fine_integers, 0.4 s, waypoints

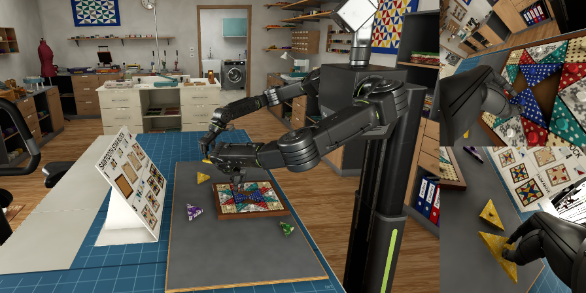R 559 -301 76, 0 -1 -100, 85 53 0, 5, tips 13 25 104, 14 47 106, 6 38 54, -9 35 49, -18 34 45. L 463 -1 51, 0 -3 -100, 62 78 -2, 10, tips 12 -22 105, 13 -53 106, 5 -37 55, -8 -35 49, -18 -34 44. Base. Camera 636 1031 597, -9 -94 -33, -99 10 -2
55869,-30050,7584,15263,27407,-59,485,1283,2471,10424,1421,4664,10586,561,3769,5404,-873,3483,4875,-1814,3372,4451,46294,-103,5081,10340,29545,-416,1045,1222,-2213,10514,1266,-5323,10631,524,-3712,5452,-835,-3494,4865,-1799,-3402,4410,0,0,0

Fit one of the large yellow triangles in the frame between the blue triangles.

50839,-19416,8190,7566,30470,76,0,1346,3220,10210,1533,3770,10262,562,3769,5392,-888,3496,4846,-1779,3374,4452,46456,8161,7967,7208,30548,-327,2444,1223,-1385,10467,1266,-6523,10531,524,-3678,6180,-835,-3394,5365,-1799,-3302,4810,8,2,2
